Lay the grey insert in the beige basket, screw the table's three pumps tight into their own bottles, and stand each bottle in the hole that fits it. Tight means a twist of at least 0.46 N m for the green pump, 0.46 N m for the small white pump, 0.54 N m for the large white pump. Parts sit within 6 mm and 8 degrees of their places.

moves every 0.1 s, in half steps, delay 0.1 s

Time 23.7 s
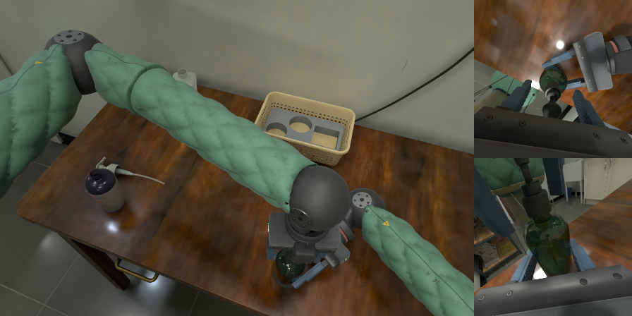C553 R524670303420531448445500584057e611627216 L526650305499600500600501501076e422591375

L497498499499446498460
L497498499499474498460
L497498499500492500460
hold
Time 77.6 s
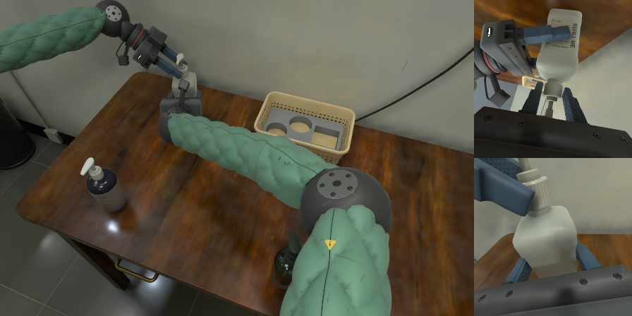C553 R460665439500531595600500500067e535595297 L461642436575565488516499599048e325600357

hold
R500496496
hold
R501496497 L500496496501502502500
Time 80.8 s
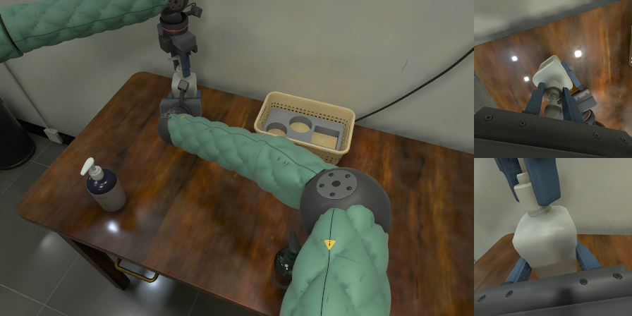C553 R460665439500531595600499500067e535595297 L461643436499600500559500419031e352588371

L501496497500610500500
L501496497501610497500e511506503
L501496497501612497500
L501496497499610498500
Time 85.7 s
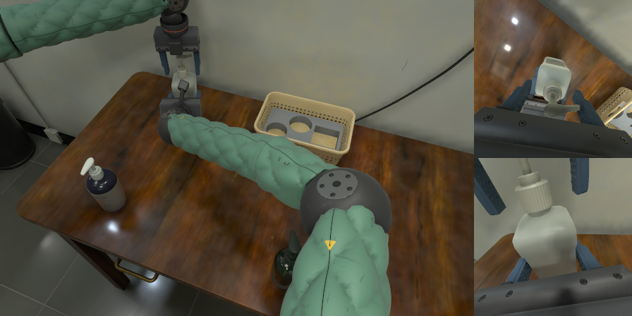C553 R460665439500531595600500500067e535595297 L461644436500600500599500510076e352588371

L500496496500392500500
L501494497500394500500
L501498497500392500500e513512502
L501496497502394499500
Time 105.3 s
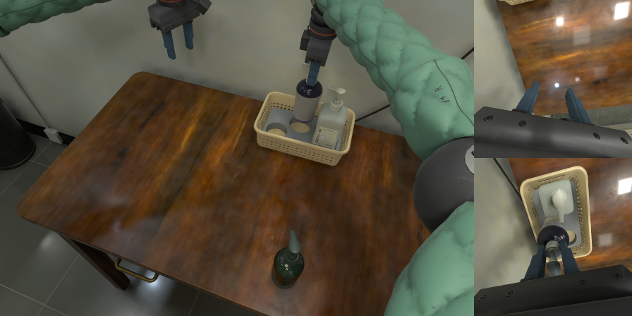C553 R548635414500600499467499406026e559568287 L464621427500600500432500427048e350579371

R500540496
R498538496
R498530496
R500518496
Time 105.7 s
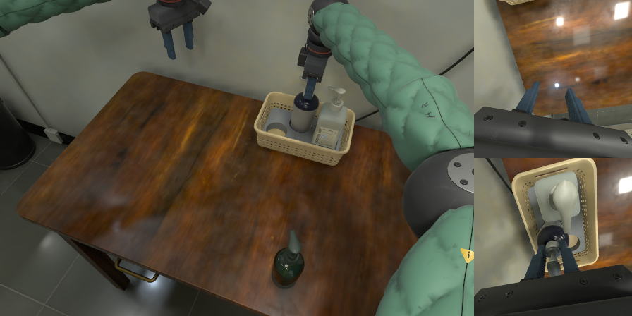C553 R548645414498600499467498406026e558573287 L464621427500600500432500427048e350579371

R500508496
hold
hold
R500498496502500499511
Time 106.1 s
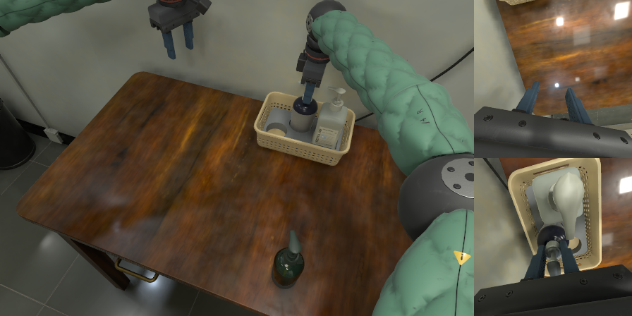C553 R548648414499600499467499406026e558575288 L464621427500600500432500427048e350579371

hold
hold
hold
hold
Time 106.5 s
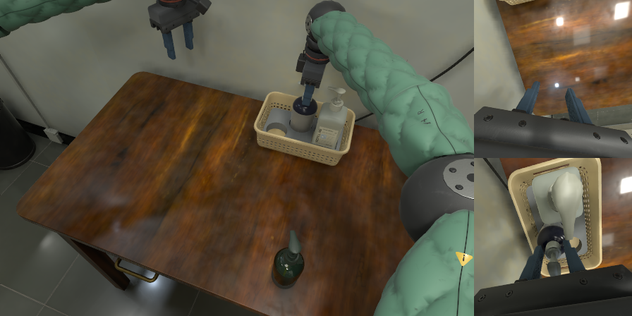C553 R548648414499600499466499406037e559575287 L464621427500600500432500427048e350579371

hold
R500488496500500500511
R500476496
R500454496
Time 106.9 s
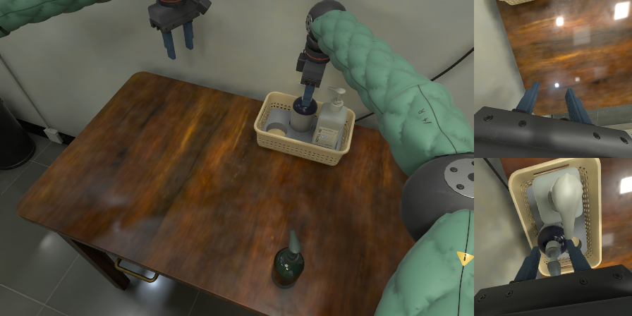C553 R548647414499600499467499406048e559575287 L464621427500600500432500427048e350579371

R503428496e468484517
R499418480500506500500e488470506
R491428453500514500500e522462482
R487452423500522500497
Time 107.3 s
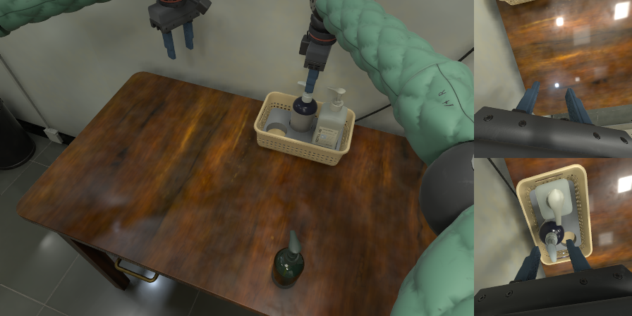C553 R547633412499600499464499407048e560567286 L464621427500600500431500427048e350579371

R481476404500528500500
R478494392500530500500e566480445
R476498389498532501500e560476442
R475498391498532501500e551480446
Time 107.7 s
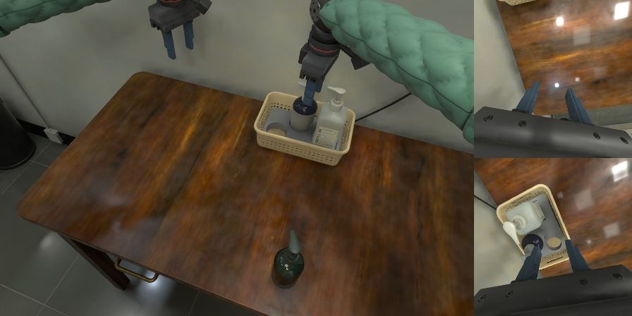C553 R544629392500600500446500416045e578557271 L464621426500600500432500427048e350579371

R475500391498532501500e547486448
R476500393498530501500e543488448
R478498392498530501500e539484448
R477498390498532501500e537488449
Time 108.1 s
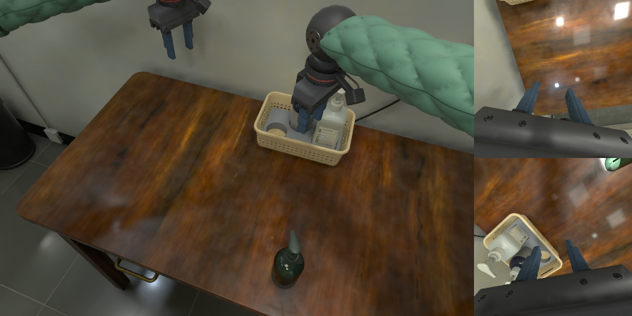C553 R539629369500600500428500431045e590549257 L464621427500600500432500427048e350579371

R475498391498532501500e534486448
R477500390498532501500e531486450
R476500389500532500500e530486449
R477500390500532500500e526488450
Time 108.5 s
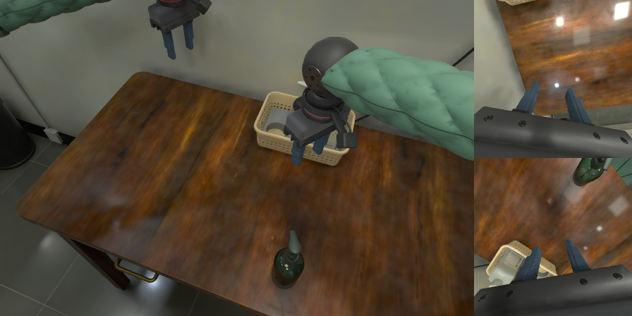C553 R535629346500600500414500449045e599543243 L464621427500600500432500427048e350579371

R476500389498532501500e523486450
R478500392498532501500e521488453
R478498392498532501500e522488450
R477500395498530501500e519492454
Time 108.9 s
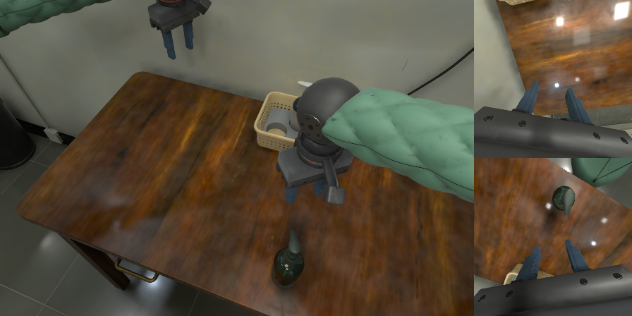C553 R530630323500600500404500471045e605538230 L464621427500600500432500427048e350579371

R479502403498528501500e515494460
R484508425498522501500
R490516460500512500500
R497518486
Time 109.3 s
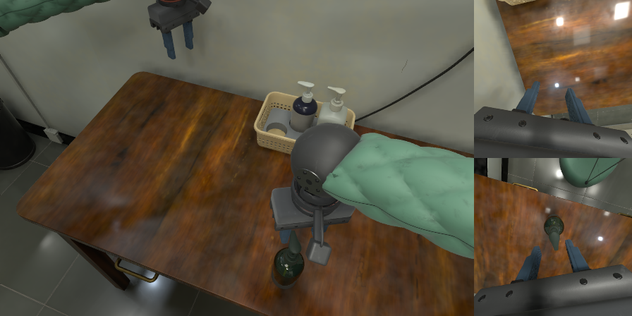C553 R526631306500600500401500489045e609535219 L464621426500600500432500427048e350579371

R500510496
hold
hold
hold
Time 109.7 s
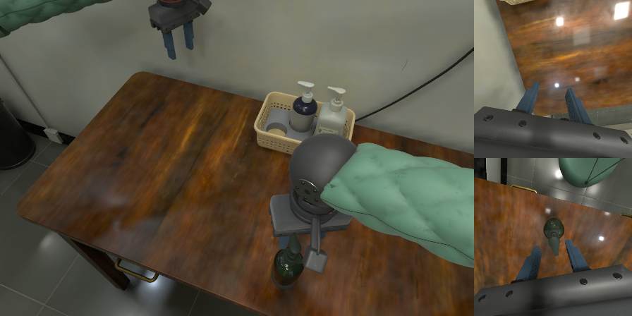C553 R526634305500600500401500490045e609536219 L464621427500600500432500427048e351579371

hold
R498506496
R498520496
R498540496
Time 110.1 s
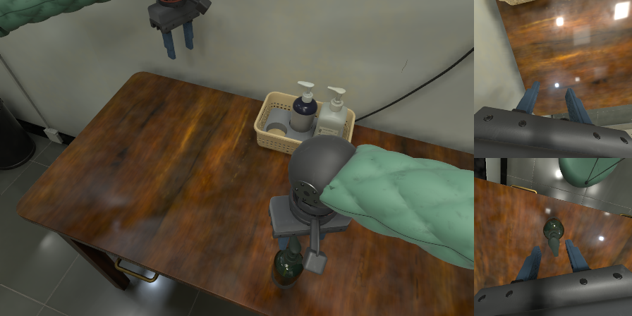C553 R526635305500600500401500489045e609536219 L464621427500600500432500427048e351579371

R498556496e502534526
R498560496e502534526
R500552496501500502492e500532522
R500540496e499532521
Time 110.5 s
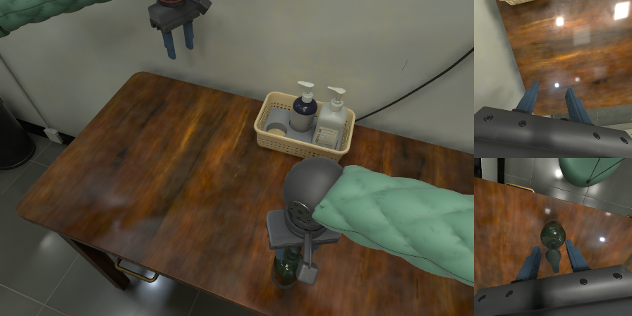C553 R526646305500600500401500490045e609541223 L464621427500600500432500427048e351579371

R501526497500500500496
R499512498
hold
hold
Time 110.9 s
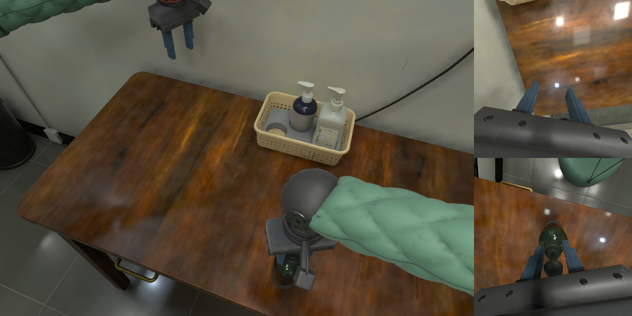C553 R526652305500600499401499490035e610545225 L464621427500600500432500427048e350579371

R501496497502500499492
hold
R501498497500500500492
hold
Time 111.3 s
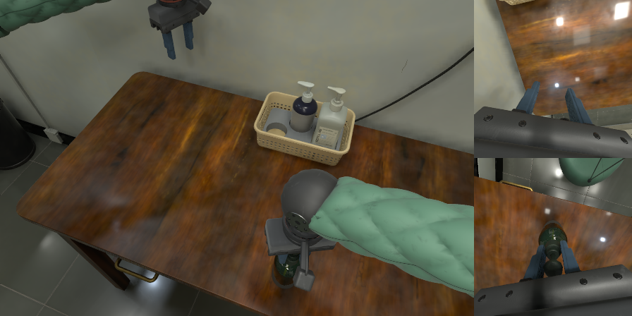C553 R526652305500600500401500490027e610545225 L464621427500600500432500427048e351579371

R499494498
R498484496
R499468498
R502444508
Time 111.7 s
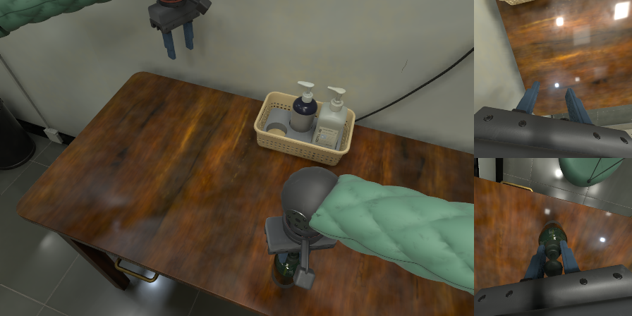C553 R525650305500600500401500490027e610544225 L464621427500600500432500427048e351579371

R502426521e491472500
R503432553e482476523
R504450581e474492550
R506468598e471506565
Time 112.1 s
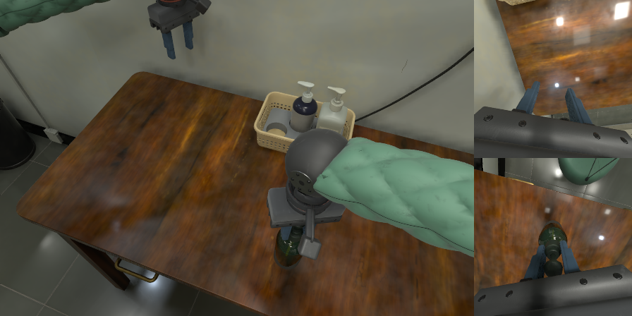C553 R526637313500600500401500489027e608538225 L464620426500600500432500427048e350579371

R506480603e467512571
R506484603e465516572
R505484601e464520570
R506482603e460524575
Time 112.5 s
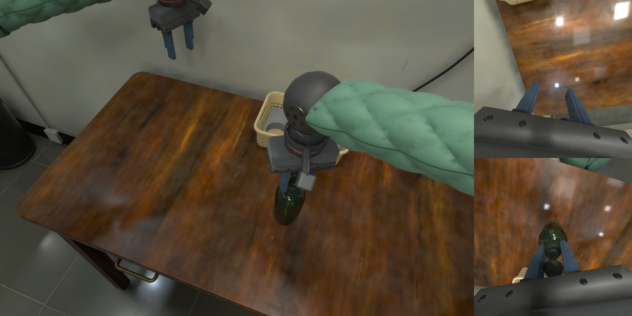C553 R527632336500600499401499490027e601538238 L464621427500600500432500427048e351579371

R505482605e457524574
R505482605e452524577
R506484603e449526576
R506484603e446532578
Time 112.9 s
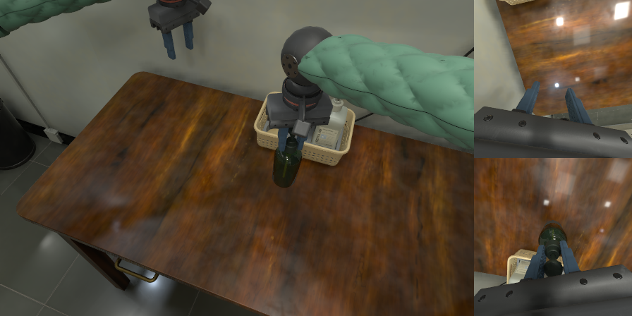C553 R527629359500600499401499489027e592541251 L464621427500600500432500427048e351579371

R506484603e441534578
R505484605e435536579
R505482605e427536581
R505482605e421542582
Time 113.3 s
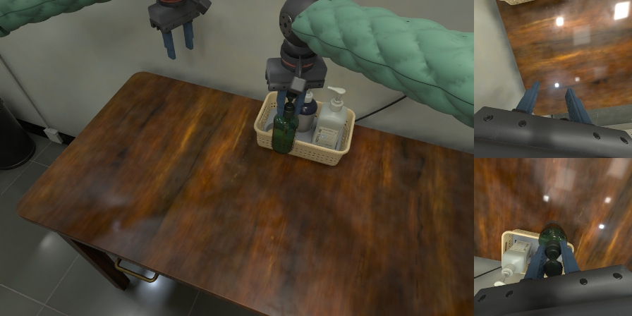C553 R528626382499600499401499489027e581545265 L464621427500600500432500427048e350579371

R506484603e415548583
R506490594e411550580
R505494583e410552574
R503508550e435548552
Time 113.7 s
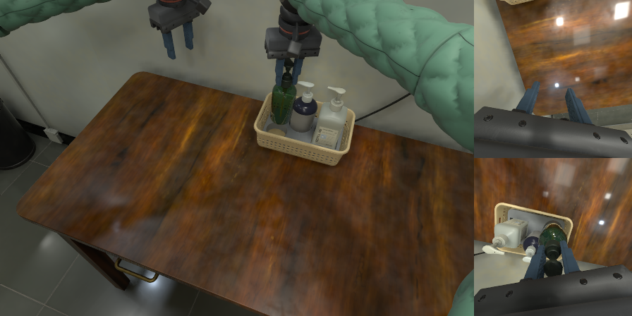C553 R529624403499600499401499490027e565551280 L464621427500600500432500427048e350579371

R503518519e461542534
R504514500e477530521
hold
hold
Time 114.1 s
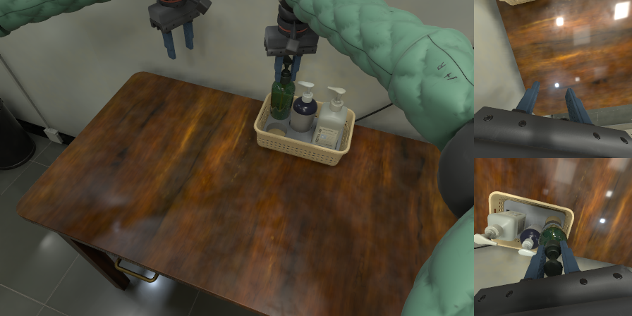C553 R529627408500600500401500490027e559555284 L464621427500600500431500427048e351579371

hold
R498510496
R497526495
R497550495
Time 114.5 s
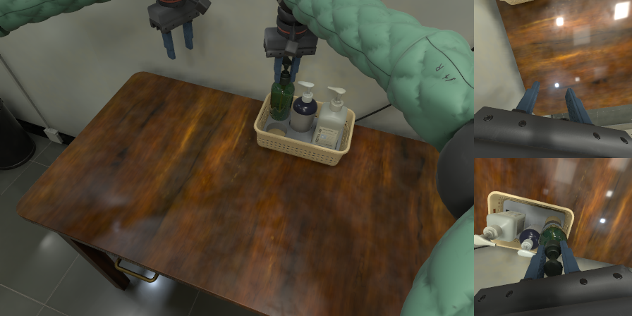C553 R529629408500600500401500490027e559556285 L464621427500600500432500427048e350579371

R500564496e481556524
R500564496e478552523
R499550498
R498538496
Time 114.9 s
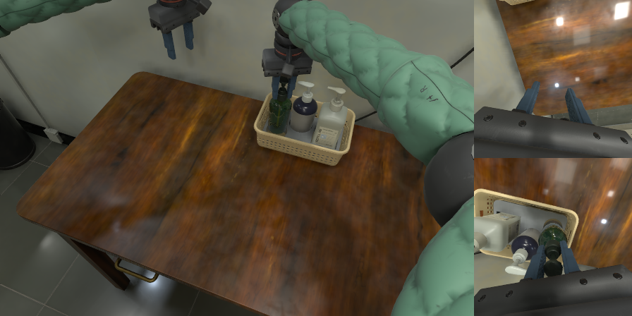C553 R529642408500600499401500490027e559562286 L464621427500600500432500427048e351579371

R500536496
R502530495
R501520497
hold
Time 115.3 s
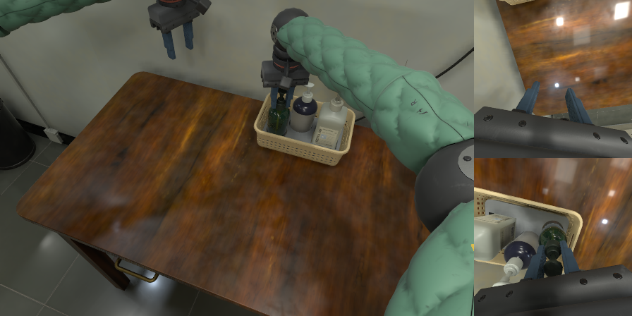C553 R529650408500600500401500490027e559567286 L464621427500600500432500427048e350579371

R500500496
R500498496
hold
R501498497500500500511
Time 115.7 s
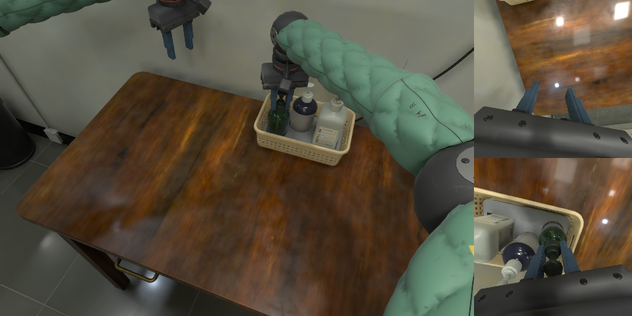C553 R529651408500600500401500490027e559568286 L464621427500600500432500427048e350579371

hold
hold
hold
R500492496500500500510
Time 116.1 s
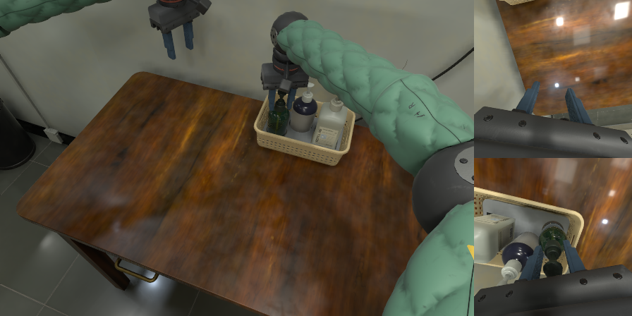C553 R529651408500600500401500490038e559568286 L464621427500600500432500427048e351579371

R500482496
R500468496e478502514
R501444497e477488512
R500418496500500500532e480478508
